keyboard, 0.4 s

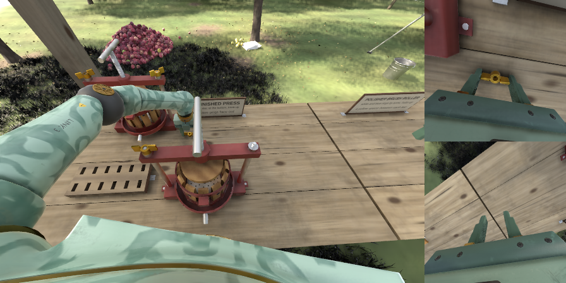R 525 271 215, 0 100 0, -97 0 23, 36. L -117 581 472, 1 100 1, 100 -1 0, 57. Base. Head 9 54. Camera 1395, 0 81 59, 100 0 0

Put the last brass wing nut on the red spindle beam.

L> d1 r19 s1 x10
